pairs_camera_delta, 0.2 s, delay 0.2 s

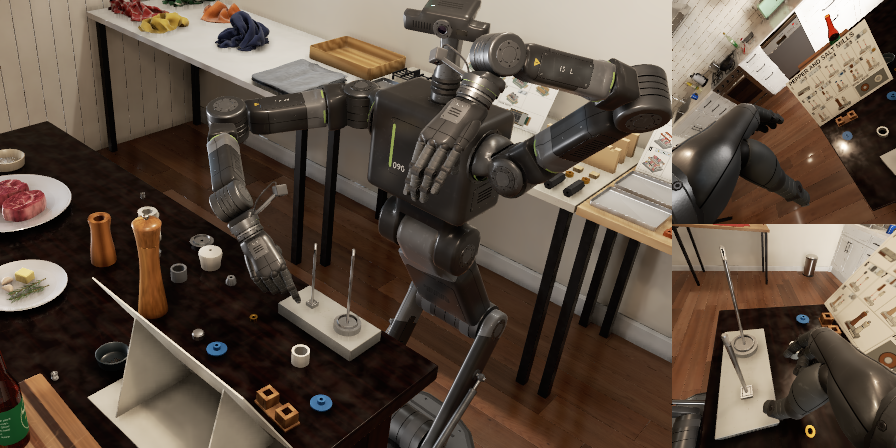R -95 133 1592, 42 69 59, 29 51 -81, 47, tips 15 4 125, 15 89 125, 6 44 74, -10 40 66, -21 39 59. L 161 -74 1229, -7 85 52, 69 -34 64, 96, tips 15 12 123, 21 -106 124, 4 -106 125, -13 -107 122, -28 -104 102. Base. Camera 1056, 7 -85 -52

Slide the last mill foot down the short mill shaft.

R: position x=-64 y=-39 z=+56 rotation rx=-0.9 ry=+11.1 rz=+6.9 grip=-1 thumb thumb_x=+0 thumb_y=+1 thumb_z=+0 index index_x=+0 index_y=-1 index_z=+0 middle middle_x=+0 middle_y=+0 middle_z=+0 ring ring_x=+0 ring_y=+1 ring_z=+0 little little_x=+0 little_y=+0 little_z=+0 | L: position x=+0 y=+0 z=+0 | base forward=+0 left=+0 turn_left=+0.0
